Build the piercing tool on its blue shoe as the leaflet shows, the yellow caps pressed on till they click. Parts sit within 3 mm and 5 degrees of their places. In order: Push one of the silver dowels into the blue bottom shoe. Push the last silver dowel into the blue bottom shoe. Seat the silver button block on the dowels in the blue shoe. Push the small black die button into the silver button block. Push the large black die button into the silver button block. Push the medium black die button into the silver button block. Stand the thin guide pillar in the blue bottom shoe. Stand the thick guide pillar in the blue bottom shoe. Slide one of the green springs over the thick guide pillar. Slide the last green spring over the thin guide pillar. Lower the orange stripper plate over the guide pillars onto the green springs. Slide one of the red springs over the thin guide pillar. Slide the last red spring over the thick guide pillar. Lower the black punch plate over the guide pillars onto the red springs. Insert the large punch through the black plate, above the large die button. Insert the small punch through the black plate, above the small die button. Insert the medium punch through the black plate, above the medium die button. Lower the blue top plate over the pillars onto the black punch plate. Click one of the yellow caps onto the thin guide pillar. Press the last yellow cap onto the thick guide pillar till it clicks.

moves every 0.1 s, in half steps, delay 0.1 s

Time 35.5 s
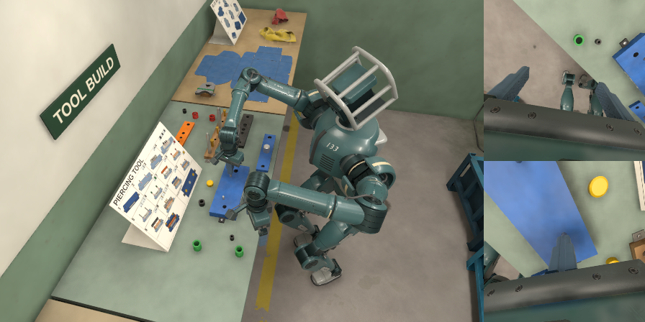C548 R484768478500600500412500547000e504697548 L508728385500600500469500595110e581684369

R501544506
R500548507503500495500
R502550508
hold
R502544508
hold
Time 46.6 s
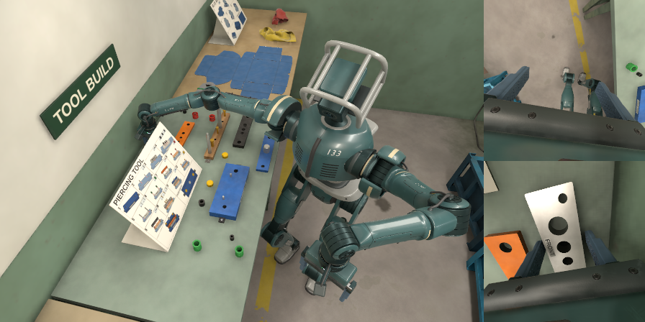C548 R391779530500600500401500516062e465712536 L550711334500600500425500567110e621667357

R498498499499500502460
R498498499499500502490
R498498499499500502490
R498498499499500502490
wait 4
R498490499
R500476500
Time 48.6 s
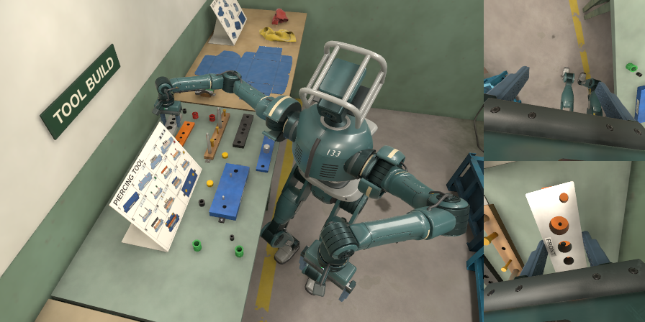C548 R418750538500600500401500516056e487709562 L550711334500600500425500567110e621667357

R590438460e543474525
R585446448e538460519
R582456434498502499500e529454511
R580464423e520454506
R571476415e505454496
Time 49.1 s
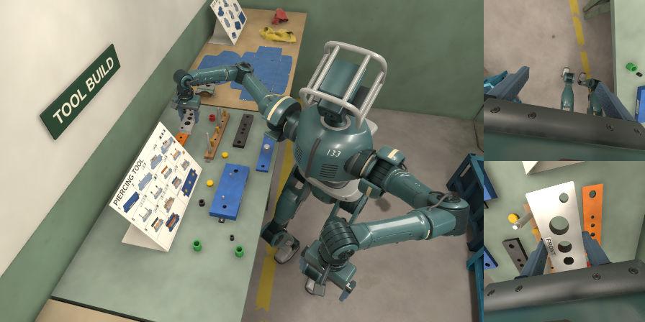C548 R441736526499600500402499518056e499701569 L550711334500600500425500567110e621667357

R566486407498502499500
R564496403
R561500401
R561510404
R560520405498502499500
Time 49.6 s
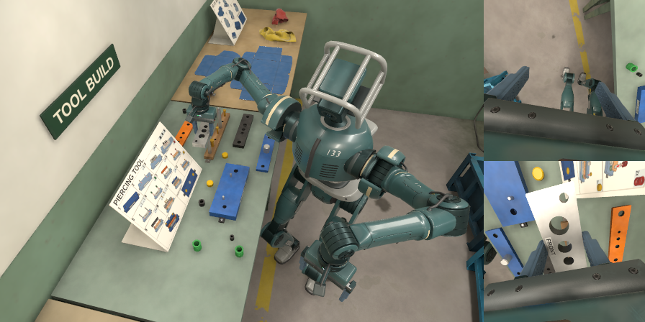C548 R459734502499600500402499519056e493696565 L550711334500600500425500567110e621667357

R561528408
R559536412499502497500
R559544414
R558550416
R554556423498502499500e440552415
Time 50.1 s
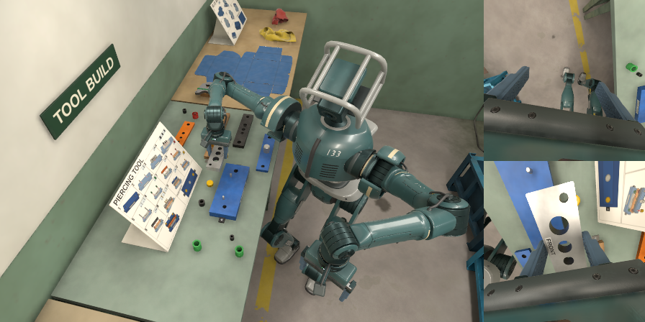C548 R474745477499600501402499521056e474706550 L550711334500600500425500567110e621667357

R547558433
R533556455
R521556475
R508542491
R502522497
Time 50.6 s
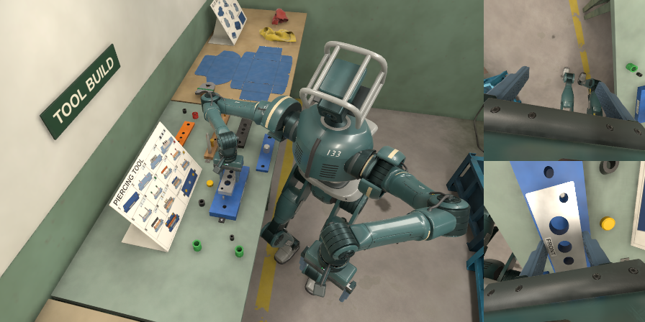C548 R484762462499600500402499522056e464718533 L550711334500600500425500567110e621667357

R500506500
hold
hold
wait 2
R500498500
R500506500503500499500
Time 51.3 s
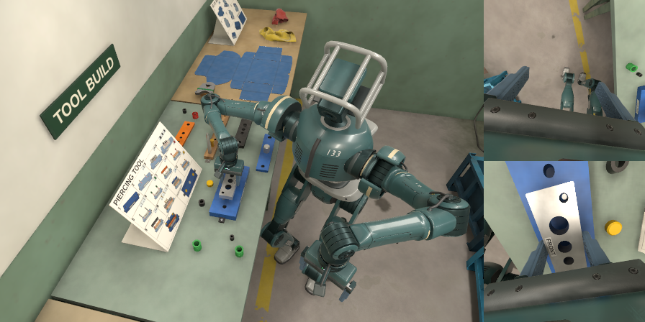C548 R484766462500600500402500522056e464719533 L550711334500600500425500567110e621667357

R502508501
R502506501500500500500
R502502501
hold
hold
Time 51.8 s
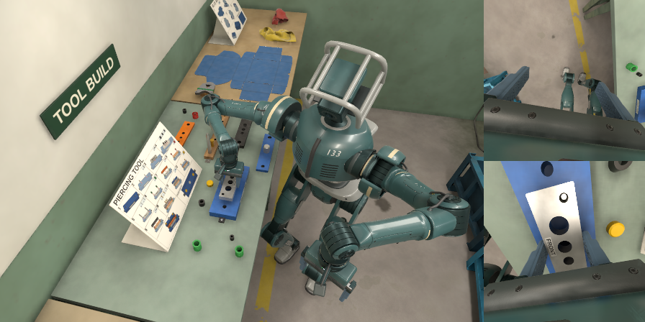C548 R484769462500600501402499522056e464720533 L550711334500600500425500567110e621667357

hold
R500498500
R502502501
R502510501
R502516501
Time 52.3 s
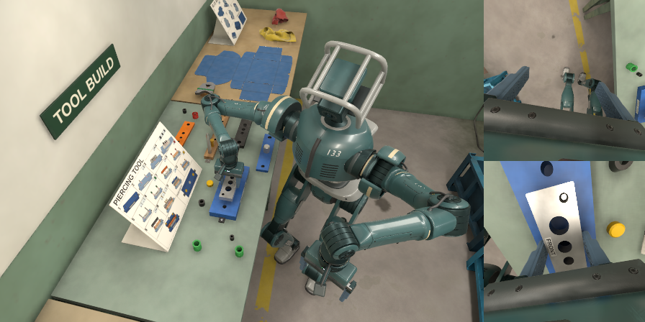C548 R484769462500600501402499522056e464720533 L550711334500600500425500567110e621667357

R502514501
R502510501501500498500
R502504501
R502504501501500498500
hold
hold
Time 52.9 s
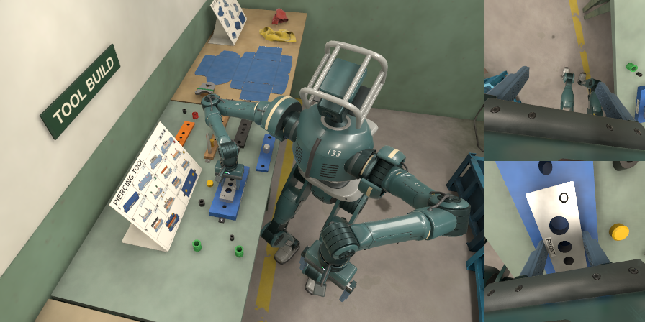C548 R484772462500600501402500522056e464721534 L550711334500600500425500567110e621667357

R502504501500500500510
R500496500
R500484500
R499474497500500500466
R501462487
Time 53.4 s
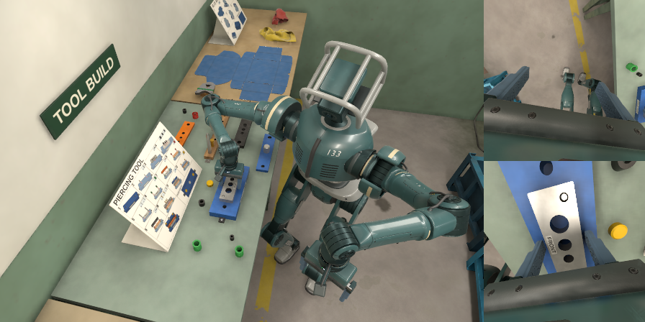C548 R485770462500600500402500522066e464721534 L550711334500600500425500567110e621667357

R502456468497502501500
R503472436492504502500
R503492409489506502500
R503500398486508503500
R504502396486508503500
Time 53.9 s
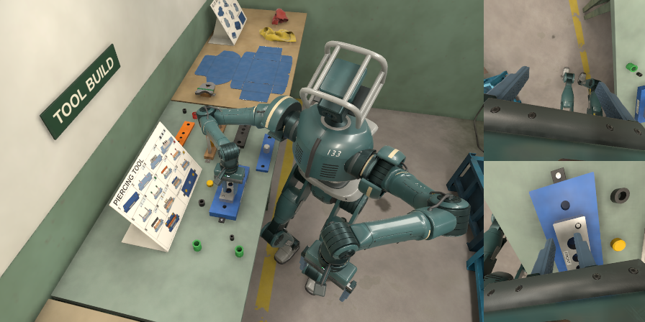C548 R485763446498600494403500525032e460725520 L550711334500600500425500567110e621667357

R504500396486506503500
R506500397486506503500
R505500394485506505500
R503504398485506505500
R503514414488506504500
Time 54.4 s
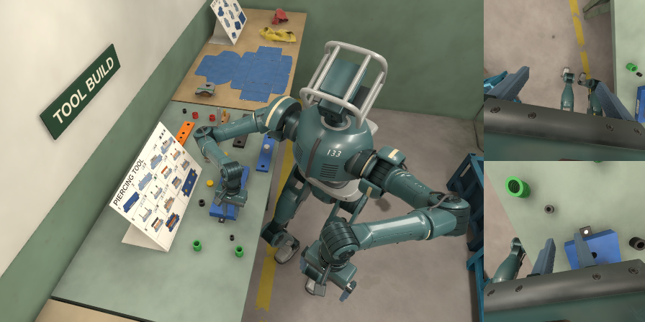C548 R486764418494598482405500531032e459732494 L550711334500600500425500567110e621667357

R502526430491504504500
R500528460494502501500
R499526487
R500516500
hold
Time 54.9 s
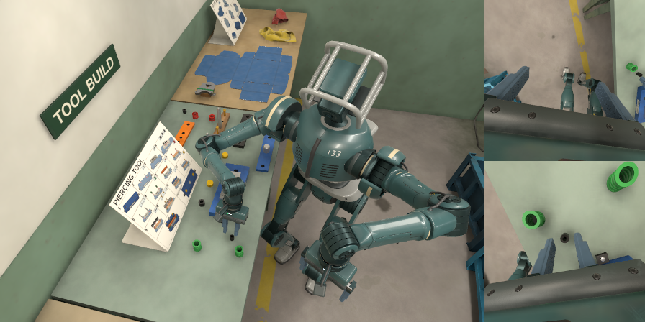C548 R486770405492597477406500534032e462735484 L550711334500600500425500567110e621667357

R500500500
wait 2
R500506500
R501512498499500502500
R501522498
R501530498
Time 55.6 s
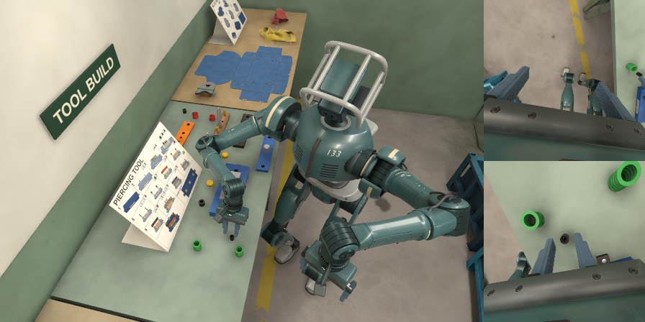C548 R486771405491597476406500534032e462736484 L550711334500600500425500567110e621667357

R499528497
R498518499
R500512500
R502508501
hold
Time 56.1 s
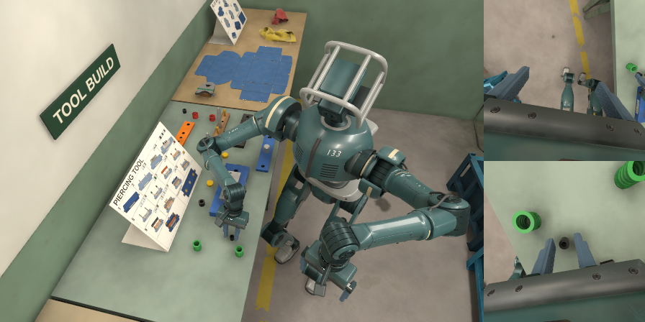C548 R486777405491597476406499533032e463739485 L550711334500600500425500567110e621667357

R500500500
R500500500500502500468
hold
hold
hold
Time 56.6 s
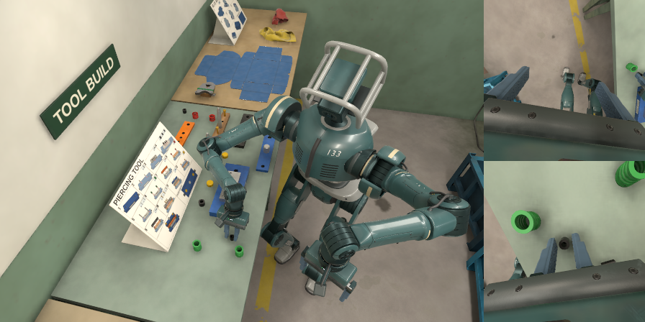C548 R486778405491597476406499534021e463739485 L550711334500600500425500567110e621667357

hold
hold
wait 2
R500490500
R501478498
R511462498
